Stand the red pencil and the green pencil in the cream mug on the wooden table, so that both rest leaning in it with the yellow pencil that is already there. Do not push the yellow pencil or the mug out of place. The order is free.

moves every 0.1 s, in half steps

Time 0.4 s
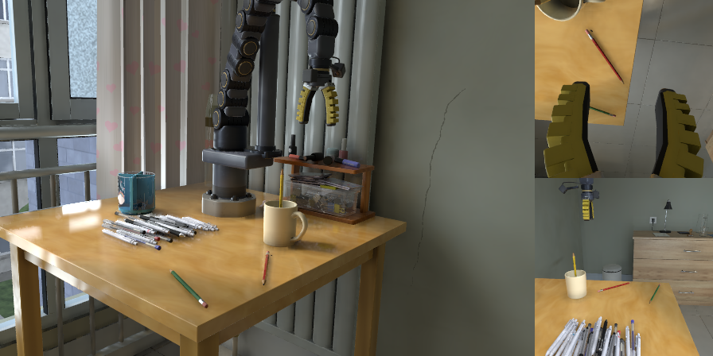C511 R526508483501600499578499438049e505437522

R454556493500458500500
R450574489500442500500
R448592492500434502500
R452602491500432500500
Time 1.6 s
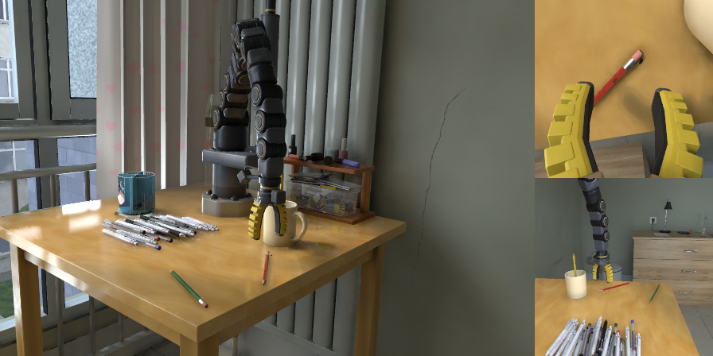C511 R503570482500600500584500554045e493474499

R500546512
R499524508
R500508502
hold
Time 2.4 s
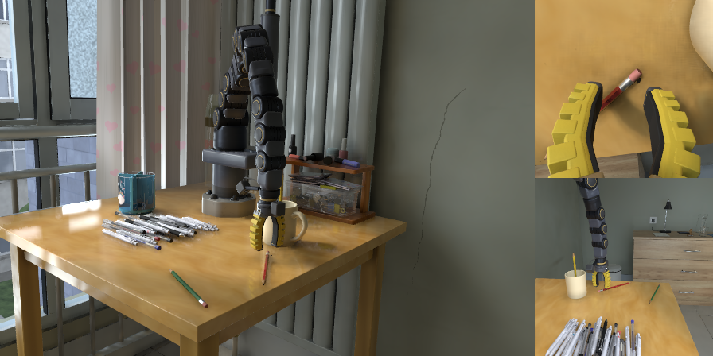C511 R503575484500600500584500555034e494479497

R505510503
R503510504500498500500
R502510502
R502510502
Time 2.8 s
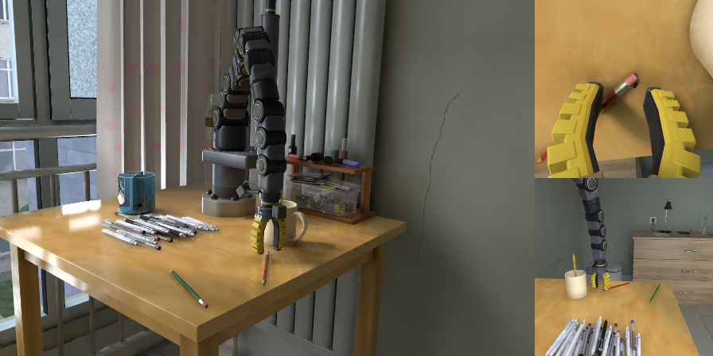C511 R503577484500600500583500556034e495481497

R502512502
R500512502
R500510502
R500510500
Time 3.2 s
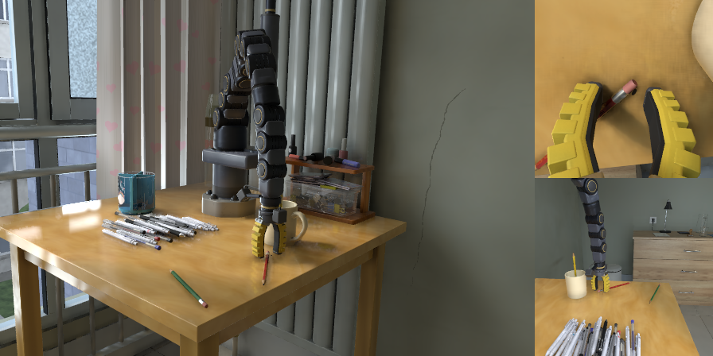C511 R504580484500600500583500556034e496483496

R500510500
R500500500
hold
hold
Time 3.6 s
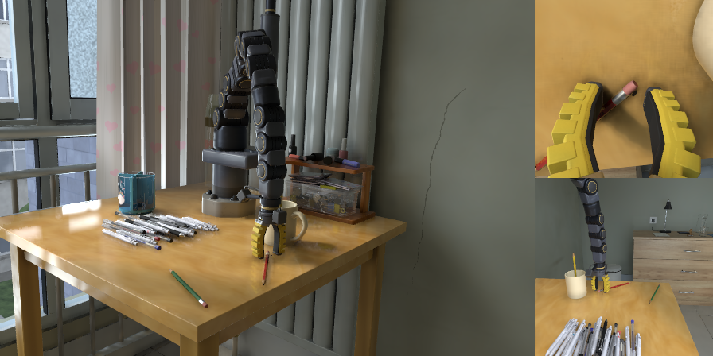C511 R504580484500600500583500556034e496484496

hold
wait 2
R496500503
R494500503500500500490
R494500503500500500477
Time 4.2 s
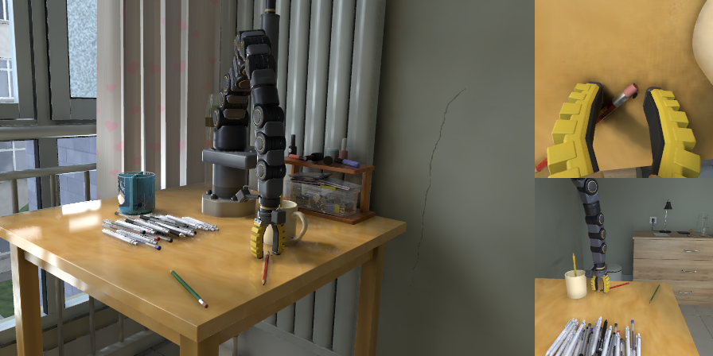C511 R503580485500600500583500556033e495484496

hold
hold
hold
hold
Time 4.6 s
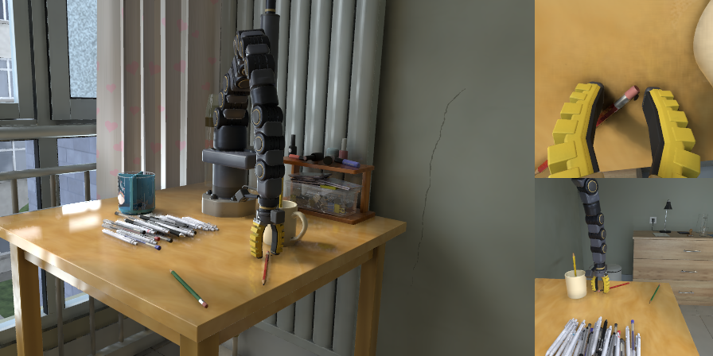C511 R503580485500600500583500556025e495483496

hold
R500500500
hold
hold
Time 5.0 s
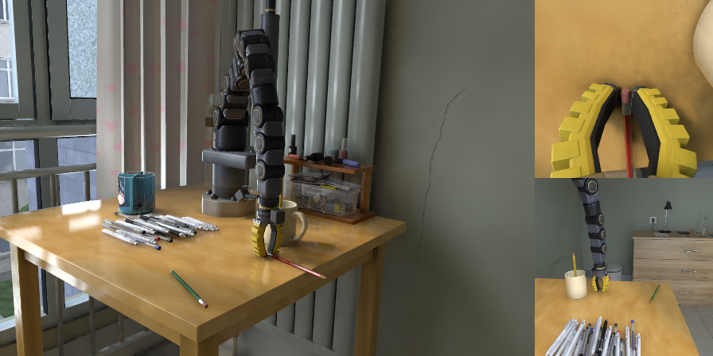C511 R503580485500600500583500556012e495483496

hold
hold
R504500497
R505500495
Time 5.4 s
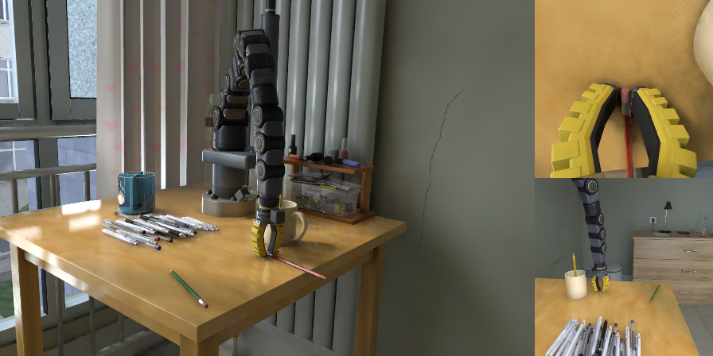C511 R503580485500600500583500556012e495483496

R504504497
R502508500
R500508502
R500508502500500500490
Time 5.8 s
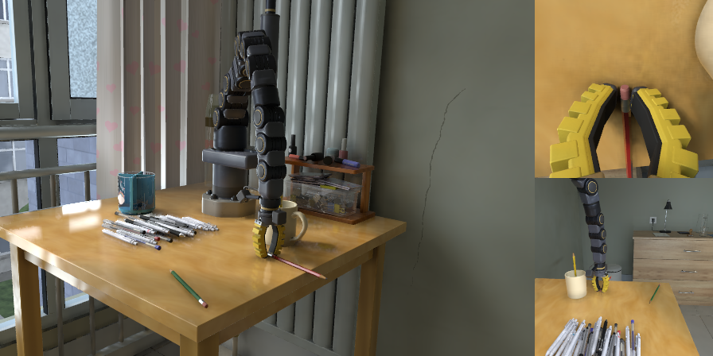C511 R503580484500600499583500556013e496484496

hold
hold
hold
hold
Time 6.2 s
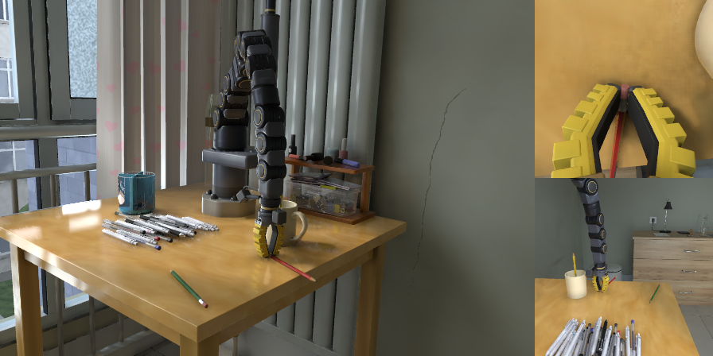C511 R503580484500600499583500556004e496484496

hold
hold
hold
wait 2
R500500500
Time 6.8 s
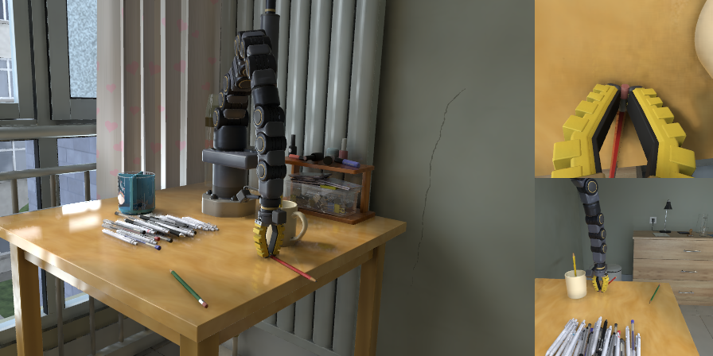C511 R503580484500600499583500556004e496484496

hold
hold
hold
R500500500
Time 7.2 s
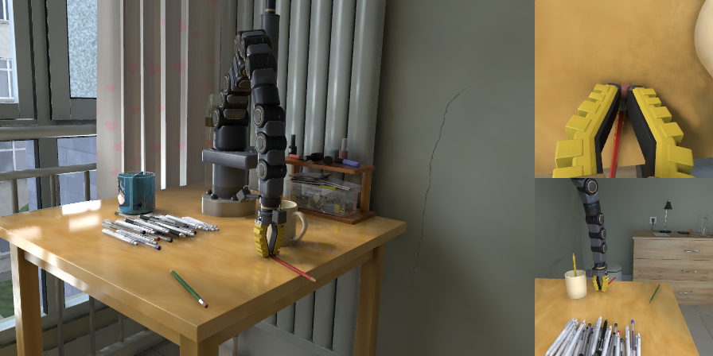C511 R504580484500600499583500556002e496483496

hold
hold
hold
hold
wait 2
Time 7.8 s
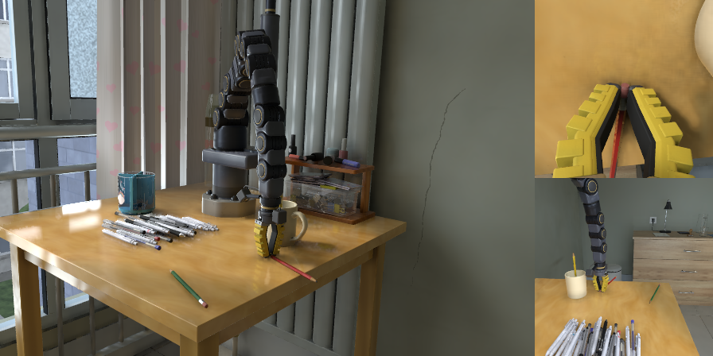C511 R504580484500600499583500556002e496483496

hold
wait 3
R500500500500500500504
hold
hold
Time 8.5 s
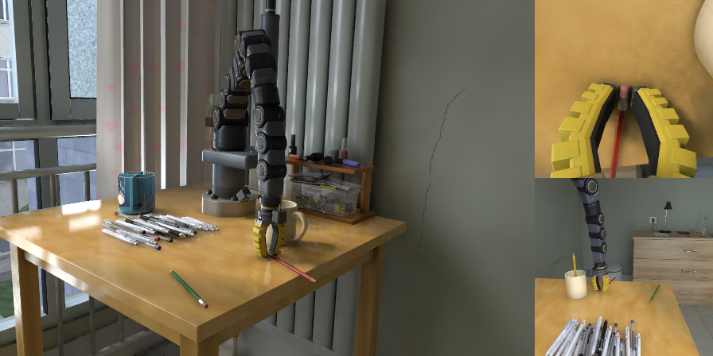C511 R504580484500600500583500556013e496483496

hold
R500506500
R498518502
R498520502500500500488
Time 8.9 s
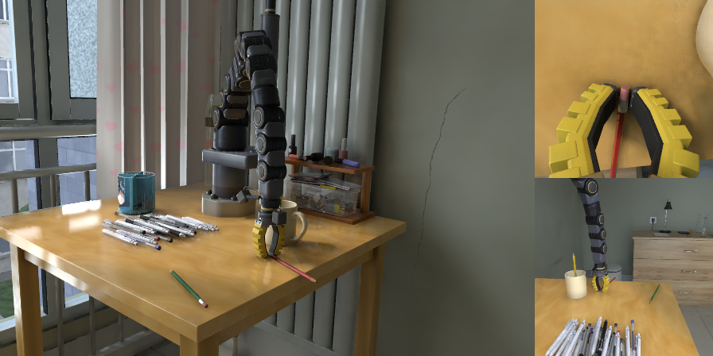C511 R504580484500600499583500556014e496484496

hold
hold
hold
hold
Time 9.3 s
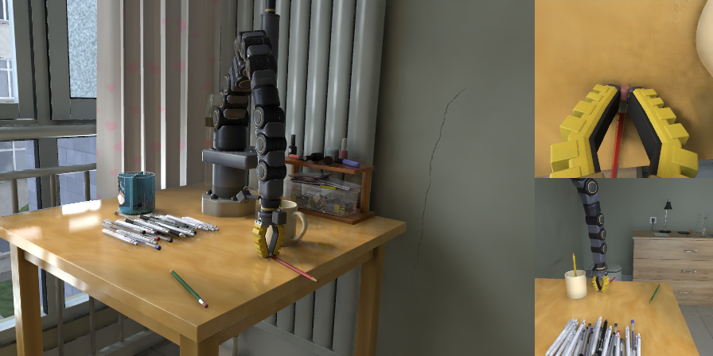C511 R504580484500600499583500556005e496484496

hold
R500500500
hold
hold
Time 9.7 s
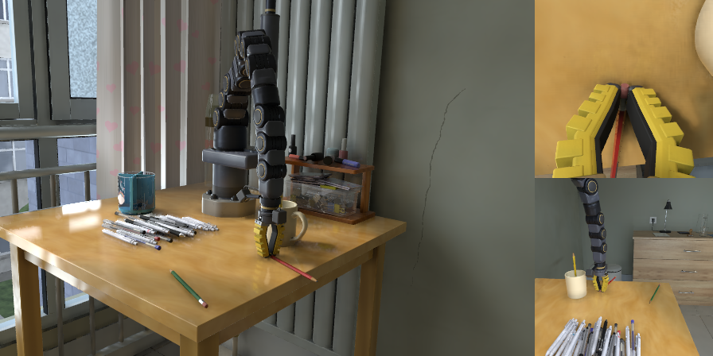C511 R504580484500600499583500556002e496483496

hold
R500500500
hold
hold
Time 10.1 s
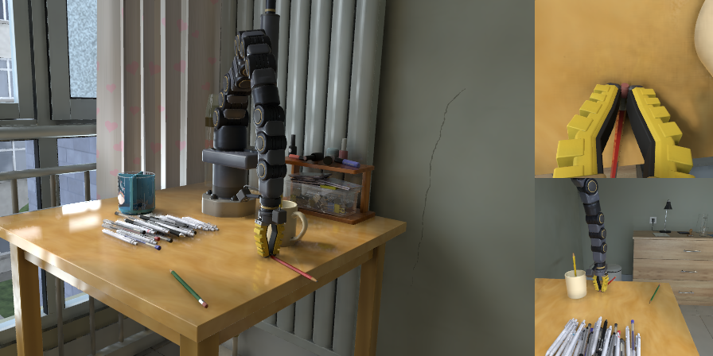C511 R504580484500600499583500556001e496483496

hold
hold
R500500500
hold
hold
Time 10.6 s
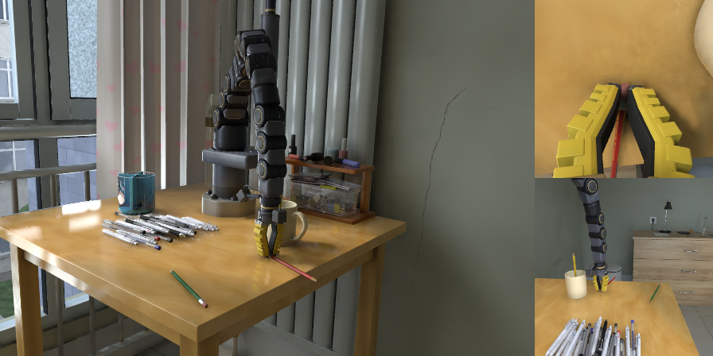C511 R504580484500600499583500556001e496483496

hold
R500500500500500500506
hold
hold
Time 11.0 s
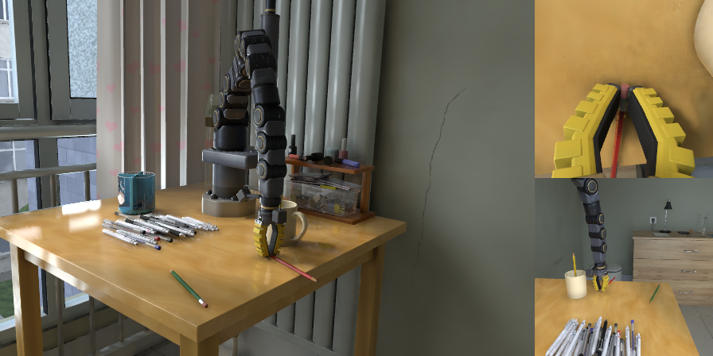C511 R504580484500600500583500556004e496483496

hold
hold
hold
R500500500500500500490
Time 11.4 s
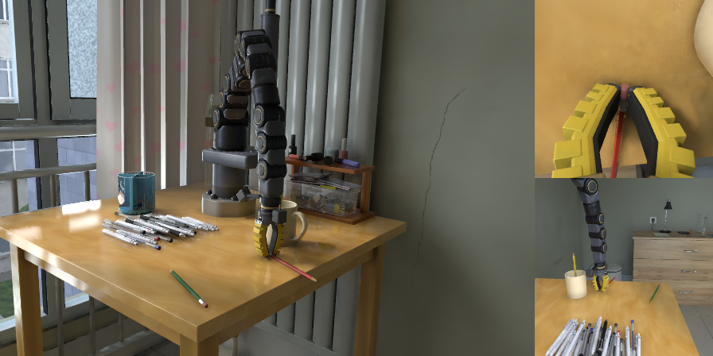C511 R504580484500600500583500556005e496483496

hold
hold
hold
hold
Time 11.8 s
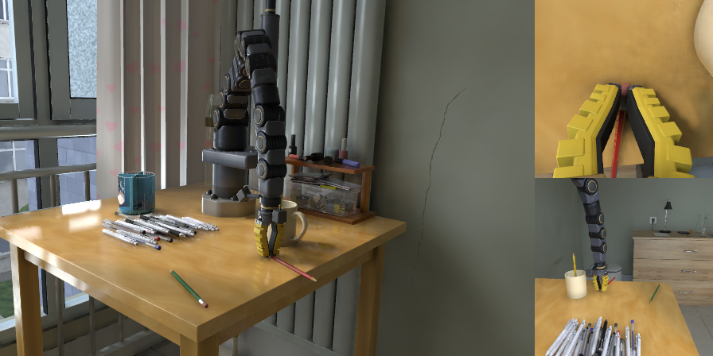C511 R504579484500600499583500556001e496483496

hold
R498502500500500500510
R500502500500500500504
hold
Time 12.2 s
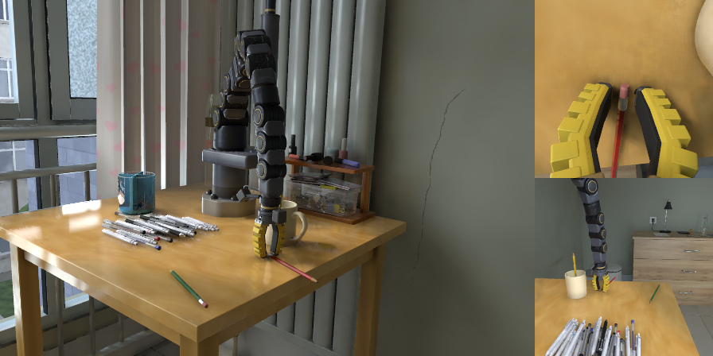C511 R504580484500600499583500556016e496483496

R500500500
hold
R500510502
R501524504
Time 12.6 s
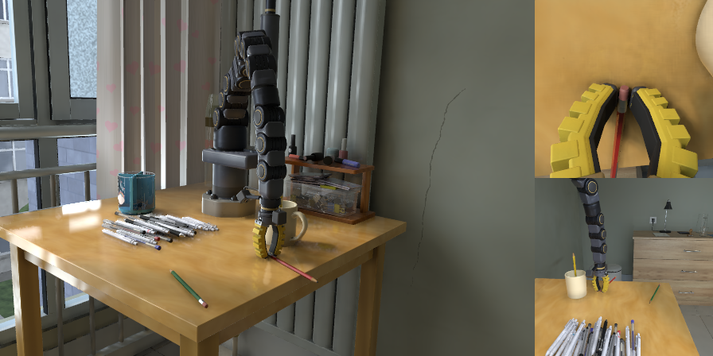C511 R504580484500600499583500556013e496484496

R499522504
R499522504502500500500
hold
hold
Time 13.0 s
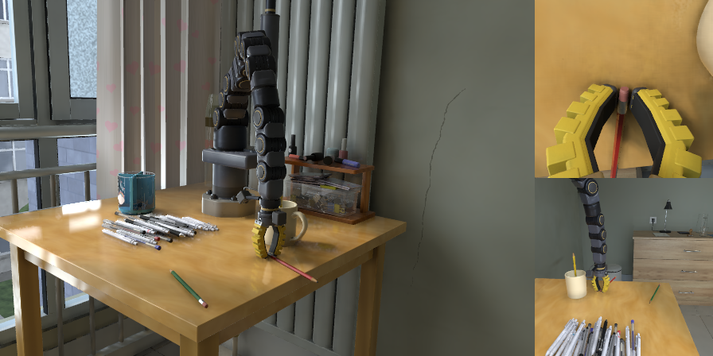C511 R504581484501600499583500556014e496484496

R499520504502500500490
hold
R499522504500500502494
hold
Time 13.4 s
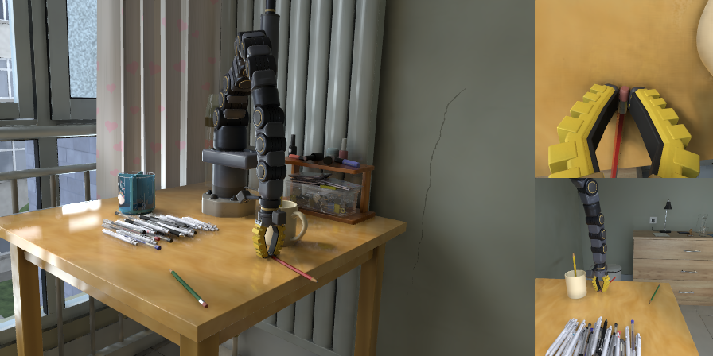C511 R503580484500600499583501556010e496484496

hold
R499522504502500500495
R499522504502500500495
hold
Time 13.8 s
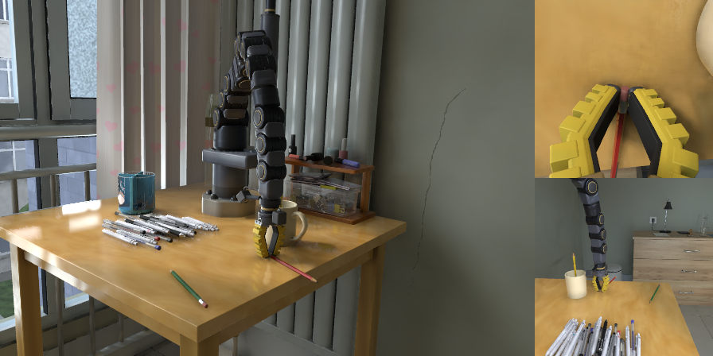C511 R504580484500600499583500556006e496484496

hold
hold
hold
hold
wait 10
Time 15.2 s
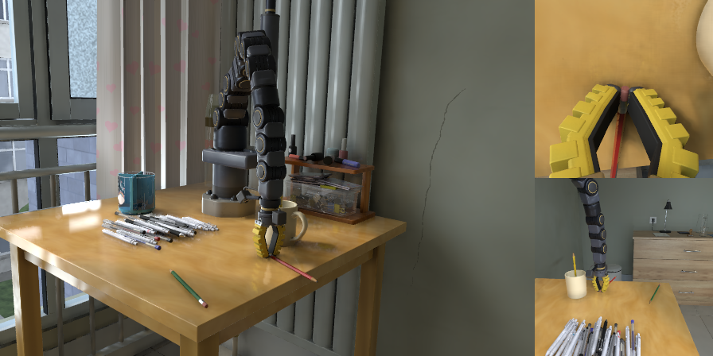C511 R504580484501600499583500556006e496484496

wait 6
R499514504
R499504504
R498496502
R498492502
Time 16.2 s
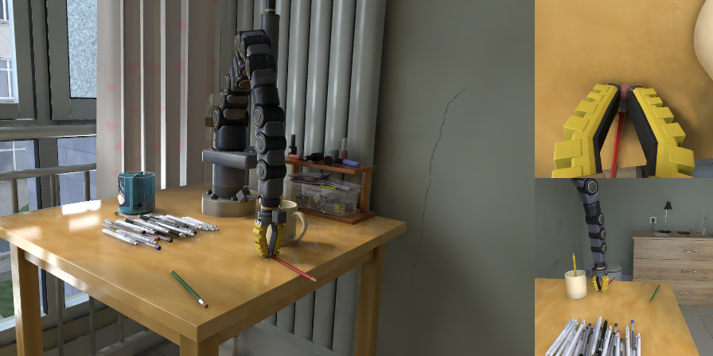C511 R503580484500600500583500556004e496484496

R500492500
hold
hold
hold
R500502500
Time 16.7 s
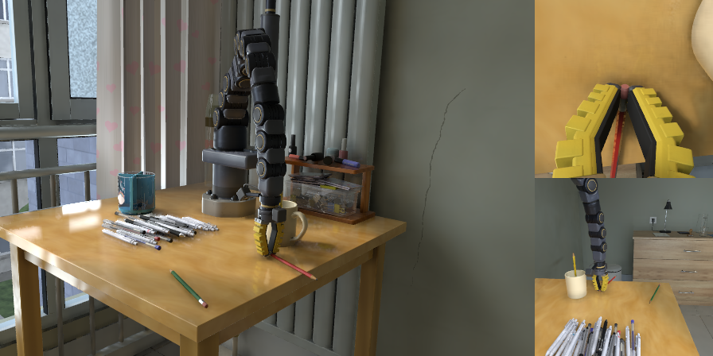C511 R503579484500600500583500556003e496483497

R500506500500500500504
hold
hold
hold
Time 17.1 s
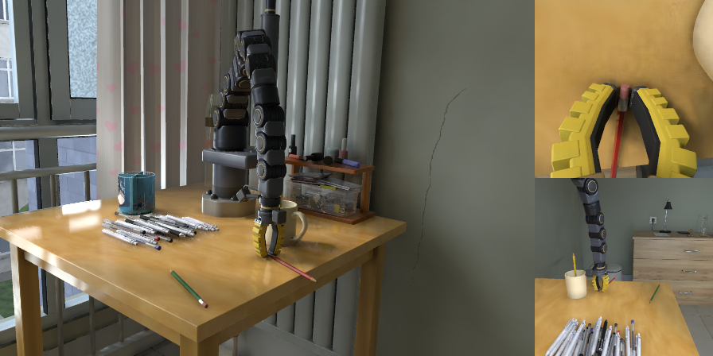C511 R503580484500600500583500556012e496483496

R500502500
R500512500
R500520500500500500488
R500518500
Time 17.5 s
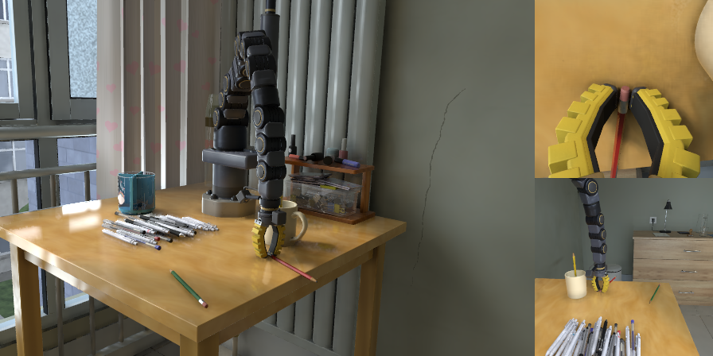C511 R503580484500600500583500556014e496484496

hold
hold
R500518502
hold
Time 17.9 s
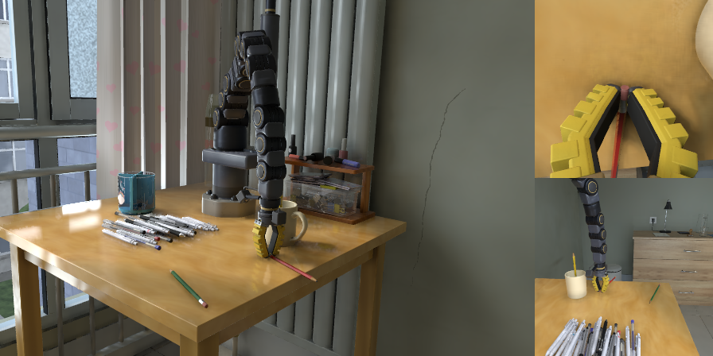C511 R503580484500600500583500556005e496484496

hold
hold
hold
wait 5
R500518502500500500506
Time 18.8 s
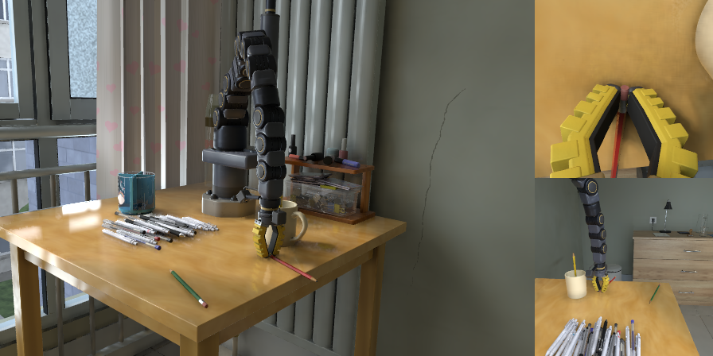C511 R503580484500600499583500556005e496484496

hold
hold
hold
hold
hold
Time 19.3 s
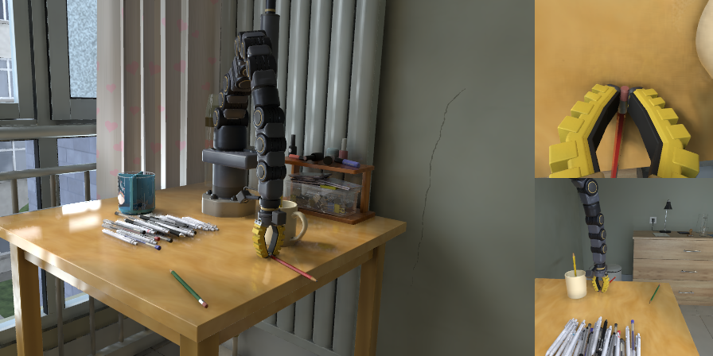C511 R503581484500600499583500556007e496484496

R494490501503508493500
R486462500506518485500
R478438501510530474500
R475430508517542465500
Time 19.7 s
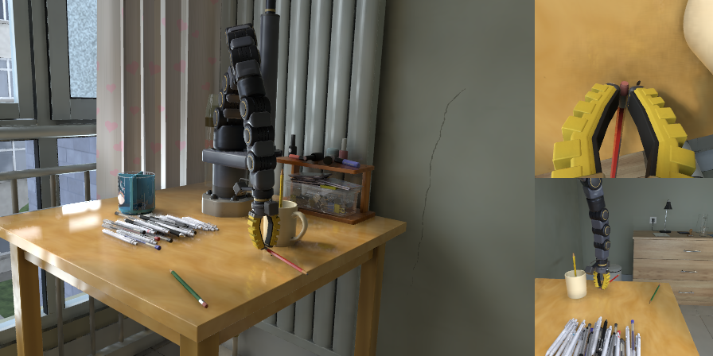C511 R500573485511599503589489545009e484479497

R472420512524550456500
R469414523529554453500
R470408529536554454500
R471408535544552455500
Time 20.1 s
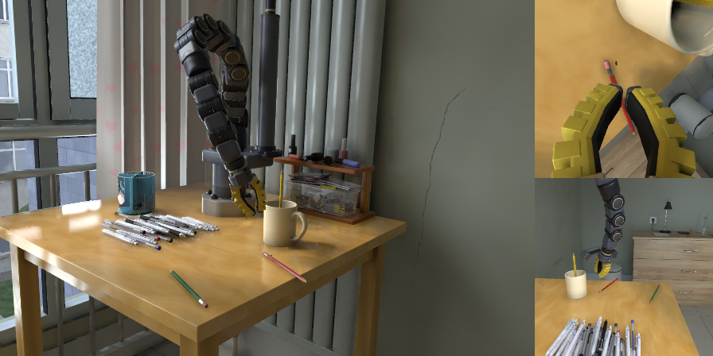C511 R494555489545588512589454503004e454472507

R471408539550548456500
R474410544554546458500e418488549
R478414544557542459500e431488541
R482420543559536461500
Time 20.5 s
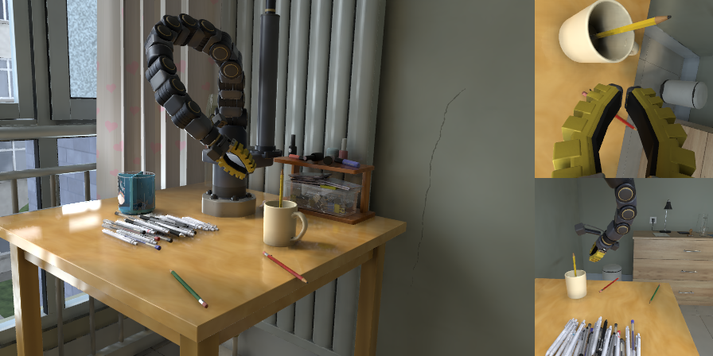C511 R489538497572567519568438460004e435470518

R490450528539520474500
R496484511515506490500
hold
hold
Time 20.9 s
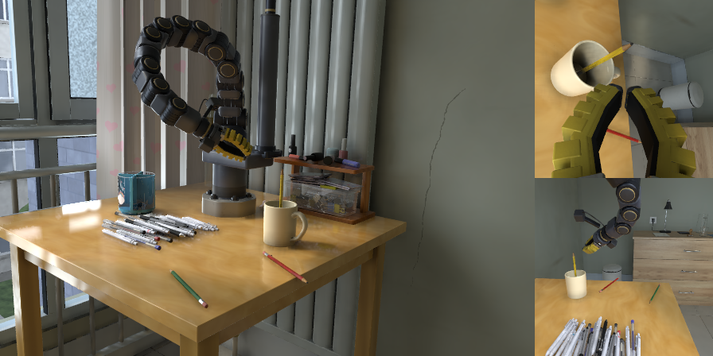C511 R487530502584549522552440439004e430471521

R506510489493496505539
R513520480485492510500
R518530473469482521500
R520538469454472531500
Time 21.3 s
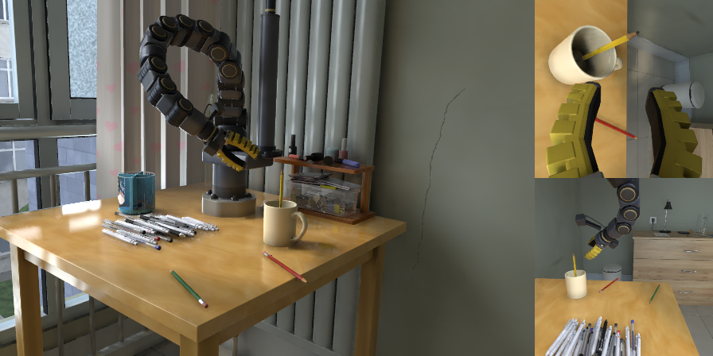C511 R489533498578559522560438450044e435470517

R525552464445460539500
R526566460444452545500
R528576457447444548500
R531582461451440550500
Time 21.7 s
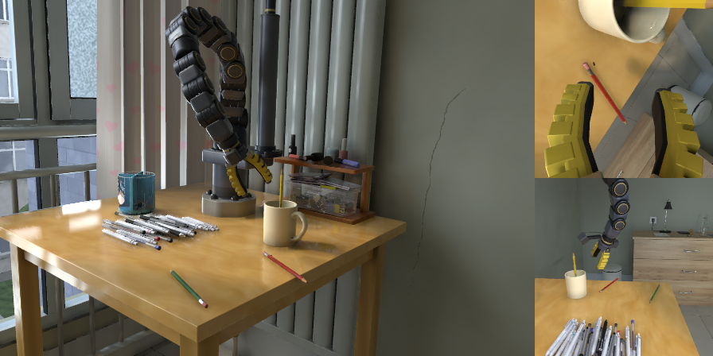C511 R494545491553583515585447492045e455466508

R530586467459438553500
R526586474467438551500
R522582485475446546500
R518574495483458537500
